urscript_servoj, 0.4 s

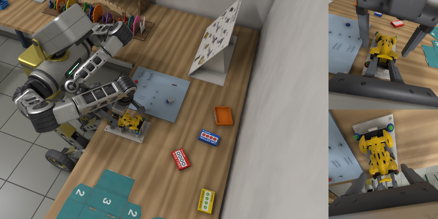R joints 126 25 -112 92 -48 91 -125, 399 -93 87, -20 -2 -98, 8 -100 0, 96. L joints 124 -13 -99 111 72 -96 128, 361 -96 68, 81 6 -58, 8 -100 0, 32. Torso joints 175. Base. Camera 784 -617 1034, -20 54 -82, 91 41 5
servoj([2.1985, 0.4287, -1.9467, 1.6036, -0.8462, 1.5969, -2.1860]) # right
rq_move(32) # right
servoj([2.1634, -0.2244, -1.7262, 1.9406, 1.2620, -1.6803, 2.2307]) # left
rq_move(182) # left
set_torso([0.175])
set_base([0.000, 0.000, 0.0000])

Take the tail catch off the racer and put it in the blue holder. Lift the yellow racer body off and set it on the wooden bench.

servoj([2.1729, 0.4381, -1.9562, 1.6359, -0.8714, 1.5615, -2.1737]) # right
servoj([2.1570, -0.2260, -1.7356, 1.9350, 1.2574, -1.6798, 2.2351]) # left
set_base([0.000, 0.000, 0.0001])
